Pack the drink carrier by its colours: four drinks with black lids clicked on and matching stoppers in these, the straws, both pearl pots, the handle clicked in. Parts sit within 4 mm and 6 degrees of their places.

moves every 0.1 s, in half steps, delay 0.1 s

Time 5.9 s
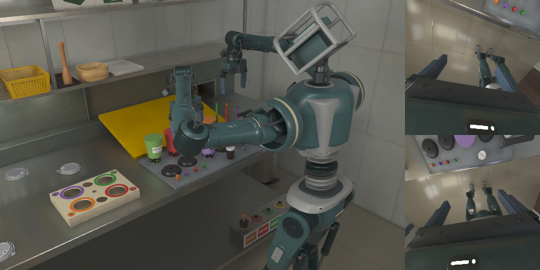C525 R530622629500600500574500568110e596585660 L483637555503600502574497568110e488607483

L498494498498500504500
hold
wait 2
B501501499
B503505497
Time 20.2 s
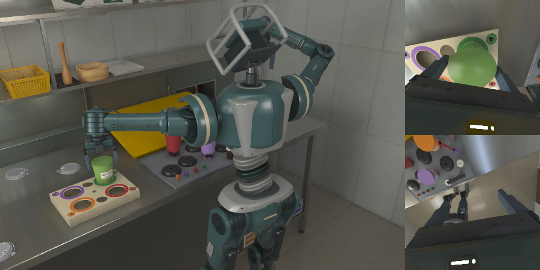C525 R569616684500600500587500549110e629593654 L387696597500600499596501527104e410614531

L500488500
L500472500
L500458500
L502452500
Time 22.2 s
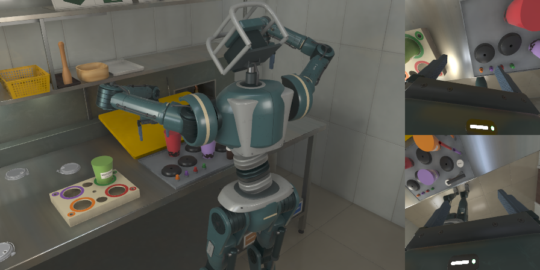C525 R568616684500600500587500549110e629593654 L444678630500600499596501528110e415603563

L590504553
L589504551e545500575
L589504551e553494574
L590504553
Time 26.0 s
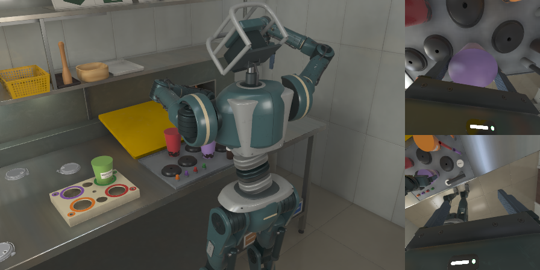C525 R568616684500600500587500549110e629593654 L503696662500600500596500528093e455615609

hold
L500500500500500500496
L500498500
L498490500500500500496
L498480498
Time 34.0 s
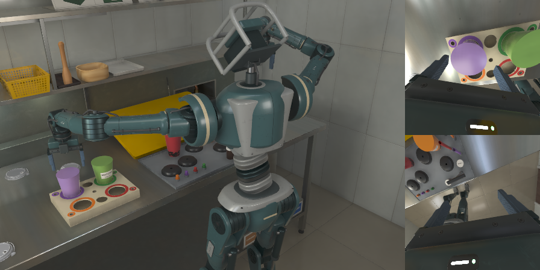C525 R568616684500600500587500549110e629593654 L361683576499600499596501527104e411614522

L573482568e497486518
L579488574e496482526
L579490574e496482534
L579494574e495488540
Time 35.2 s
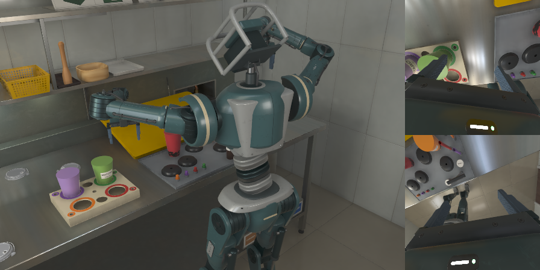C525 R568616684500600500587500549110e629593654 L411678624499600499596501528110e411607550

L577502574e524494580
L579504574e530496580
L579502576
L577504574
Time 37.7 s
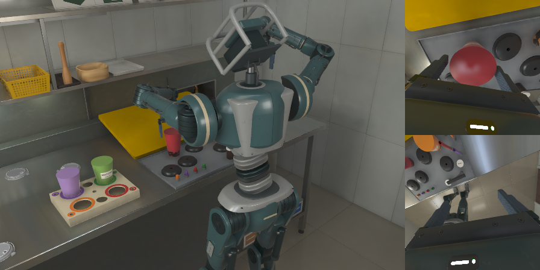C525 R568616684500600500587500549110e629593654 L459695669500600499596500527106e439617600

L500502500500500500496
L500500500500500500496
L500500500500500500496
L500500500500500500496
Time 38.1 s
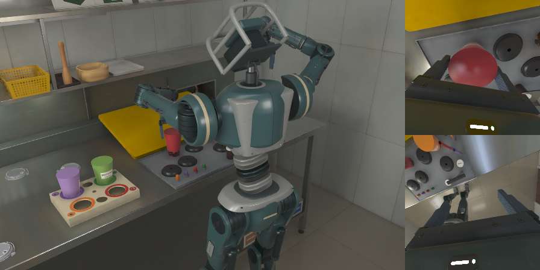C525 R568616684500600500587500549110e629593654 L459696669500600499596500527098e440616600

L500500500500500500496
L500500500500500500496
L498500500500500500496
L498500500500500500496
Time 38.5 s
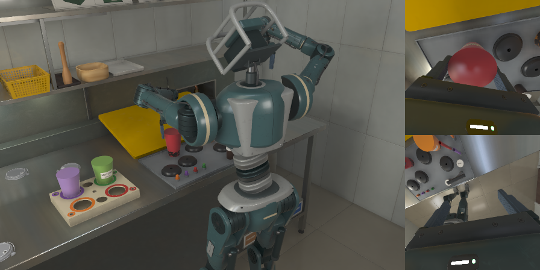C525 R569616684500600500587500549110e629593654 L459696669500600499596500527091e440616600

hold
L498500500500500500496
hold
L496502500
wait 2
L496494500
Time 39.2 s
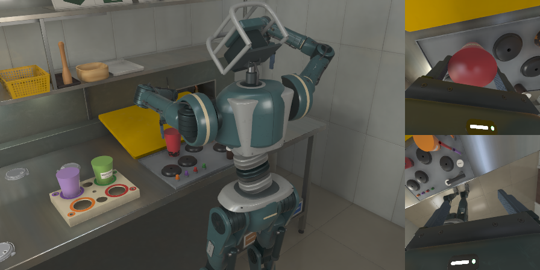C525 R569616684500600500587500549110e629593654 L459696669501600500596500527091e440617600

L496484498
L496464494
L493448485
L482438469502498500500
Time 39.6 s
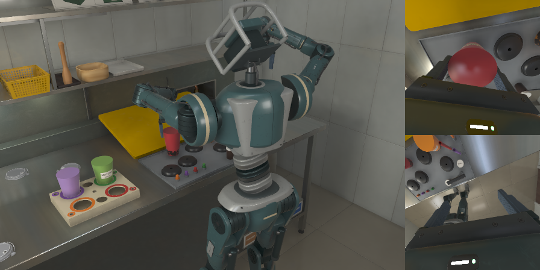C525 R568616684500600500587500549110e629593654 L458693668500600499596500527091e438615599

L469436452
L460440439500498500500
L455446433498496500500e453462434
L453448428498496500500e455462427
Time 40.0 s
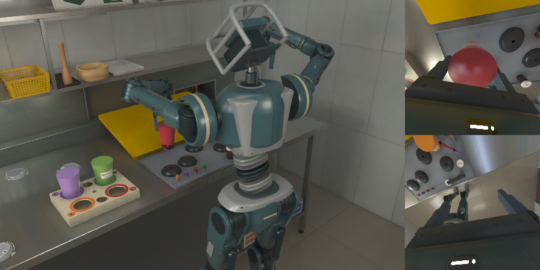C525 R568616684500600500587500549110e629593654 L452680658500600500596500529091e429606588

L451452424500496500500e456470421
L452454422500496500500e458478415
L450458422498496500500e466482417
L450460422498496500500e470486414
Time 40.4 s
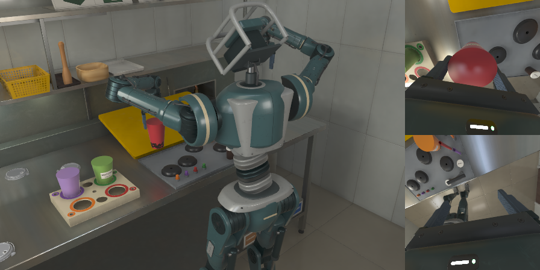C525 R568616684500600500587500549110e629593654 L441670642499600500595501532091e419600571

L450464422498496500500e474494414
L449466424498496500500e480498416
L453470430e486500421
L460476439500498500500
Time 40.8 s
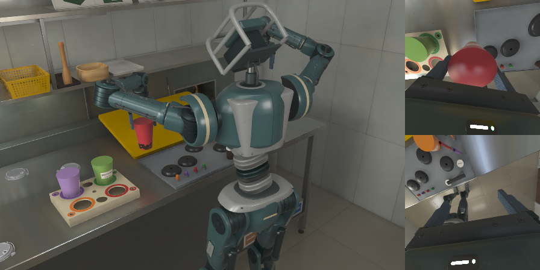C525 R568616684500600500587500549110e629593654 L429662625499600499594501535091e413598552

L469482452500498500500
L480490468498498500500
L487492481
L495496492
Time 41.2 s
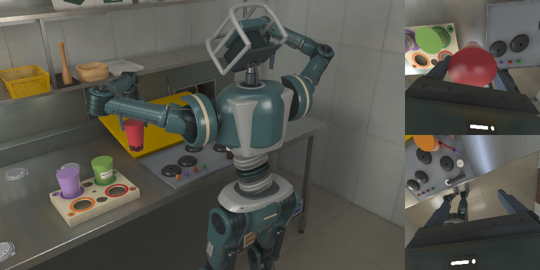C525 R568616684500600500587500549110e629593654 L422659614499600499593501536091e412600540

L498496498
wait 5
L502496500
hold
hold
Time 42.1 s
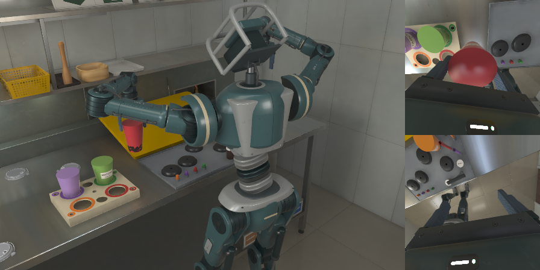C525 R568616684500600500587500549110e629593654 L421659613499600498593501536091e412600539

hold
B499503502
B496509511
B492516522
B487523531
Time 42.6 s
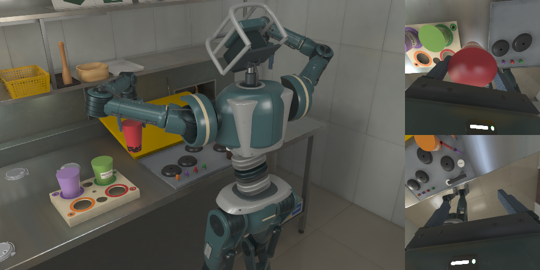C525 R566616684500600500586500550110e627593654 L420658611499600498593502538091e411600536

L498498496 B485527536
B485527536
B487524532
B490518525
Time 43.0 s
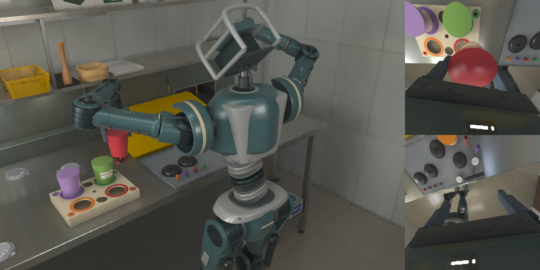C525 R546616674500600500581500559110e610593651 L408659587500600498588501547091e407600512

B495510514
hold
hold
hold
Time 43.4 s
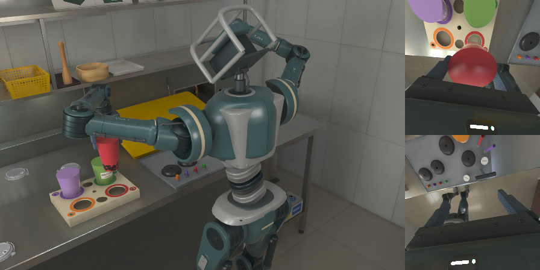C525 R536616669500600500578500563110e602593649 L403659574500600498586501551091e406600500

hold
hold
hold
hold
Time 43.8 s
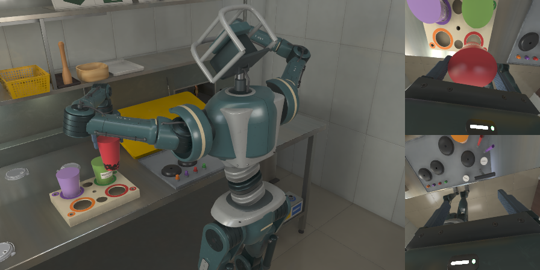C525 R537616669500600500578500563110e602593650 L404659575500600498586501551091e406600501

hold
hold
hold
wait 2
L502504500
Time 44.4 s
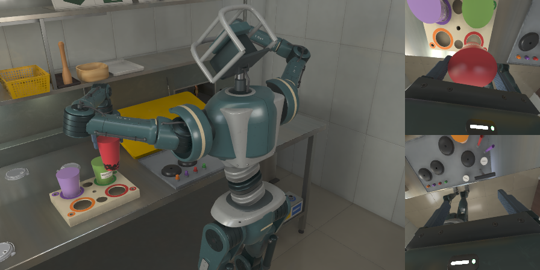C525 R537616669500600500578500563110e602593650 L404659575500600498586501551091e406600500

L502516500
L502534502
L504548502
L504568502502500500500
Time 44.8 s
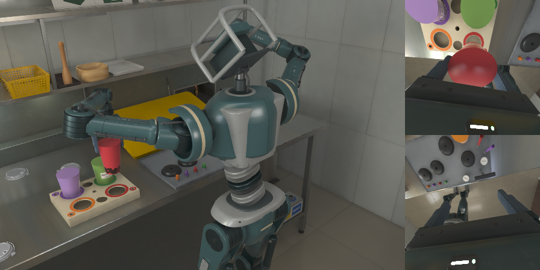C525 R537616669500600500578500563110e602593650 L404665576500600498586501551091e406602501

L502580502
L500578500e495520512
L500570500e497514516
L500560502
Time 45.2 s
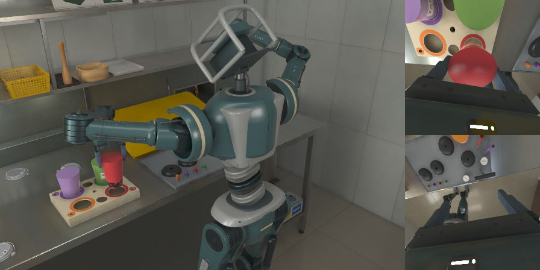C525 R537616669500600500578500563110e602593650 L404682576500600499586501551091e405607503

L500550500
L500540500
L500532500
L500522500
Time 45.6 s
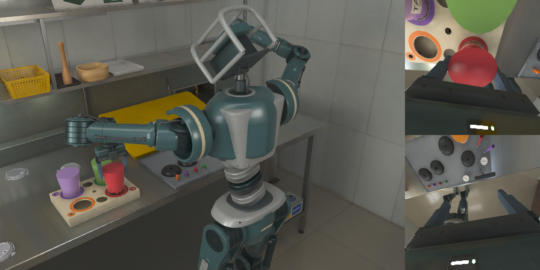C525 R537616669500600500578500563110e602593650 L404694576500600499586501551091e404611505

L500512498
L502504498
hold
L500500500
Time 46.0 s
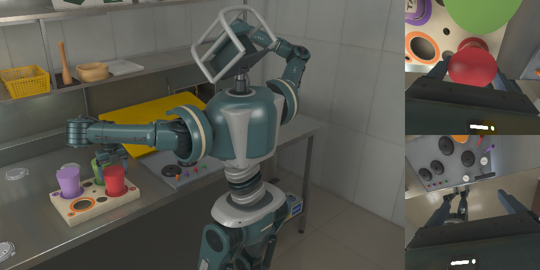C525 R537616669500600500578500563110e602593650 L404696576499600499586501551091e404612506

hold
L500502500500500500513
hold
hold
hold
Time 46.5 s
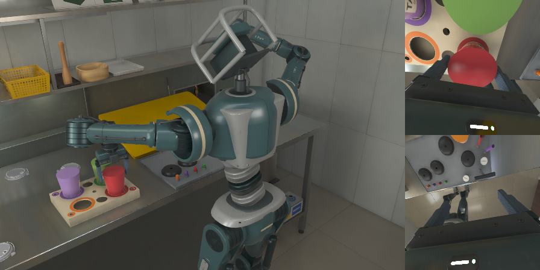C525 R537616669500600500578500563110e602593650 L404697576500600499586501551103e404612506

hold
L500492500
L500480500
L500464500
L502450500
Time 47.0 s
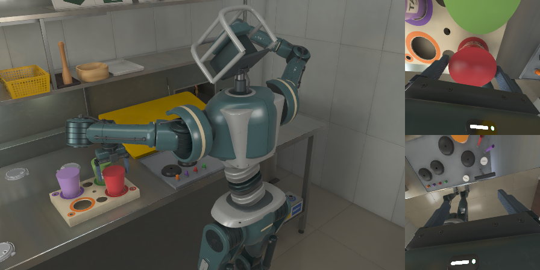C525 R537616669500600500578500563110e602593650 L404695576500600499586501551104e404612506

L502446504e502480494
L501452512e502478504
L504460532500498500500e500482526
L504472554500496500506e500482552
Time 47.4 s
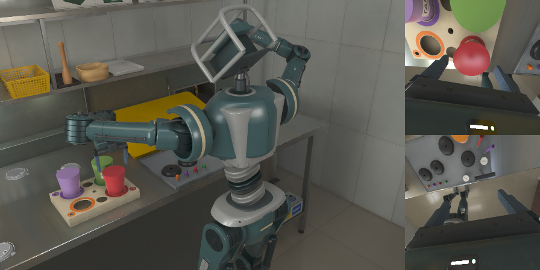C525 R537616669500600500578500563110e602593650 L404684577500600499586501551104e404608504

L505486575500494500500
L508498585500492500500
L508504579500494498500
L505506563500496500500
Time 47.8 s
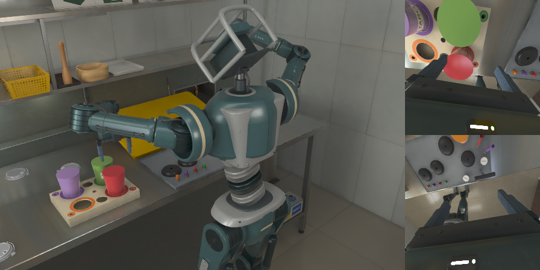C525 R537616669500600500578500563110e602593650 L406680592500600499584501555110e405605519

L503506540
L502504524502498500500
hold
L500500502
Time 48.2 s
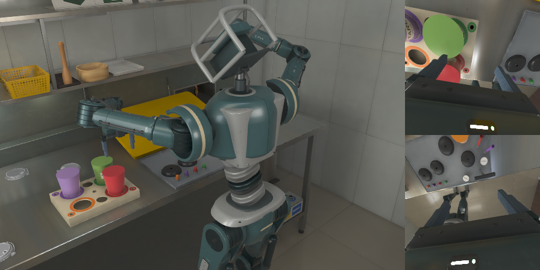C525 R537616669500600500578500563110e602593650 L407681602500600499582500557110e406606529

hold
hold
B501498497
B503494488
L500500502 B505489476
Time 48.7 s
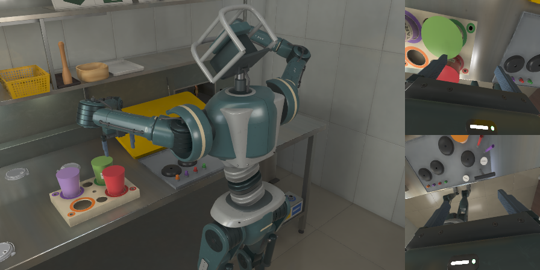C525 R538616669500600500578500562110e603593650 L407681603500600500582500557110e406606530

B508483464
B511477453
B513472444
B514468437
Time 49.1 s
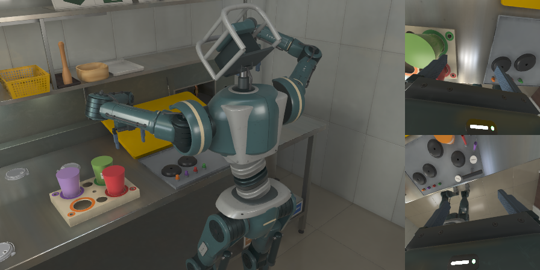C525 R555616675500600500584500554110e617593649 L418681623500600500588500548110e410606550

B514466432
B515465428
B515465429
B515465429
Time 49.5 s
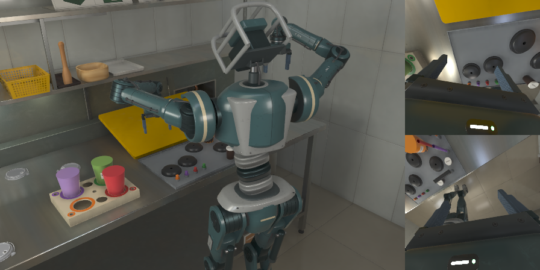C525 R591616682500600500593500535110e647593643 L446681659500600500596500529110e423606590

B514467433
B513470439
B511475448
B509479457
